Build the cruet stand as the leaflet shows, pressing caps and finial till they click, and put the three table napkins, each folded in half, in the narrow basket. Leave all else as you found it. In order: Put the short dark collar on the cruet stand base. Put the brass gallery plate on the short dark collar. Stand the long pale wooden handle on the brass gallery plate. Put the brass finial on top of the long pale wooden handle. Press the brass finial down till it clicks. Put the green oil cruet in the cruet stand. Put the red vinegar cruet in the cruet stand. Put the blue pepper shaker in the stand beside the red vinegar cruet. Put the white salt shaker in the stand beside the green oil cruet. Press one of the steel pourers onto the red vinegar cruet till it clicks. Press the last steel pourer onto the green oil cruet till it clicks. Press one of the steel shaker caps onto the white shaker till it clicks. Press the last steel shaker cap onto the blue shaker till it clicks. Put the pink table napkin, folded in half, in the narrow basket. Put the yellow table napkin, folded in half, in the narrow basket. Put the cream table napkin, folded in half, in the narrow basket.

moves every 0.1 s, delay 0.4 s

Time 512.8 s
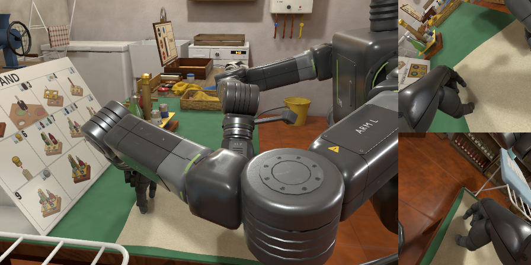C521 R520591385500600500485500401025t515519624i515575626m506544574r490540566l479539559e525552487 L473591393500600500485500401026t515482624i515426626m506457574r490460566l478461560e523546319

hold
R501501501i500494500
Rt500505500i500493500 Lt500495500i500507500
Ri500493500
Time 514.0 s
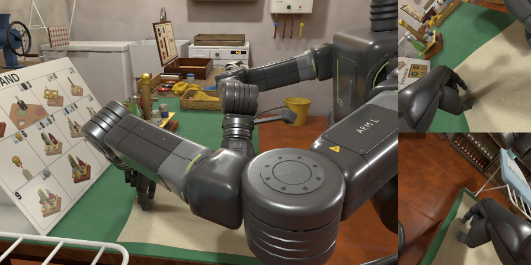C521 R520591385500600500485500401011t515527624i516563625m506544574r490540566l479539559e525552487 L473591394500600500486500401012t515473625i515435626m506457574r490460566l478461560e523546319

Rt500502499i501494500 Lt500494500i501507500
Ri501494499 Lt500494499i501507499
Ri501493499 Lt500494500i501509499
Lt500494500i501509498
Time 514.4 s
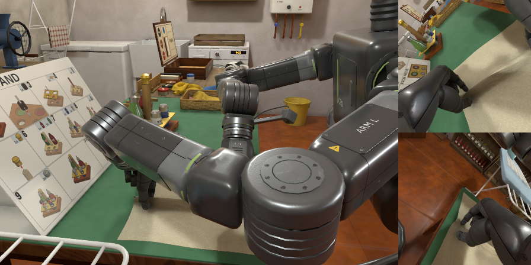C521 R520591386500600500485500401007t515528625i516558626m506544574r490540566l479539559e525552487 L473591394500600500485500401005t515468625i515440626m506457574r490460566l478461560e523546320

R501501501i500495499 L501502499t500495500
Rt500501500i499500500 Lt500493499i501503499
Rt501512497i502491496m500500499r500500498l500500499 Lt500492497i501509497
R501502501t502523493i504480491m500500497r500500497l500500497 Lt502482493i504520493m500500497r500499498l501500498
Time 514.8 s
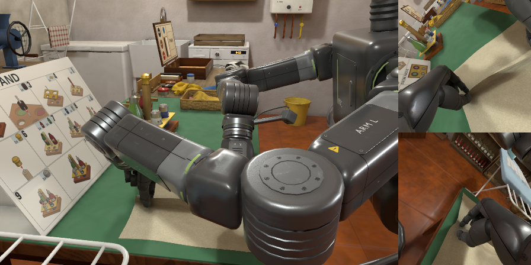C521 R520591385500600500485500401003t515529624i517551625m506544574r490540566l479539559e525552487 L473591394500600501485501401000t515462625i516445626m506457574r490460566l478461560e523546320

Rt503531488i505474485l501500497 Lt503473487i506530486r500500497
Rm500500497r500500497 Lt504470485i507531484m500500497l501500497
Rm500500497r500500497l501501498 Li506530484m500500497r500500497
Rm500500497l500500498 Lm500500497r500500497l501500498
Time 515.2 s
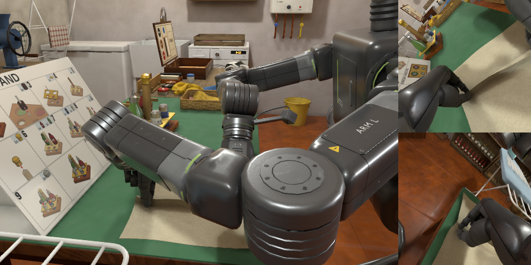C521 R520592385500600500485500401000t515533623i518544623m506544574r490540565l479539559e525552487 L473591394500600500486500401000t515459625i516445626m506457574r490460566l478461560e523546319

Rt506527489i504479487m500500497r500500497l500500498 Lm500500497r500500497l500500498
Rm500500497r500500497l500500498 Lm500500497r500500497l500500498
Rt506527489m500500497l500501498 Lt503471486m500500497l500500498
Rm500500497r500501498l500501498 Li506531484m500500497r500499497l500499498
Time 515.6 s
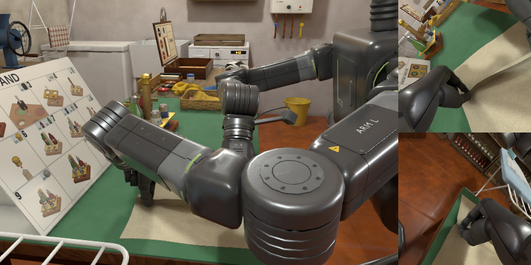C521 R521592385500600500485500401000t512536623i518542622m506544569r490540562l479540556e525552487 L473591394500600500485500401000t515459624i516447626m506456570r490460562l479461557e523546320

Rm500500497r499501498l500501498 Lm500500497l500499498
Rt507527489m500501498 Ll500499498
Rr500501499l500501499 Lm500499498r499499499l500499498
Rm500501499
